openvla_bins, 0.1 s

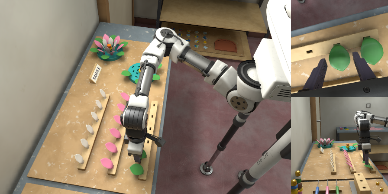R -24 208 860, 3 64 77, -17 76 -63, 54. Base. Camera 1652, 4 -64 -77

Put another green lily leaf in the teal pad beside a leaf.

128 129 129 128 128 128 125 128 128 128
